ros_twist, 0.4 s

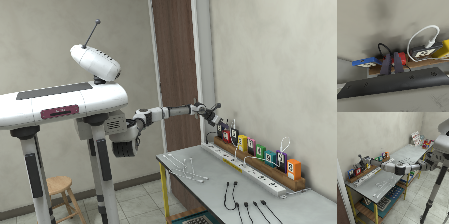R 955 336 152, 75 0 -66, 0 -100 0, 9. Base. Camera -58 -1470 822, 32 91 -26, 93 -36 -10

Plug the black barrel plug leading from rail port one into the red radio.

twist: {linear: {x: 0.001, y: 0.001, z: -0.035}, angular: {x: 0.00, y: 0.00, z: 0.00}}
gripper: {position: 0.000}
cmd_vel: {linear: {x: 0.000, y: 0.000}, angular: {z: 0.000}}
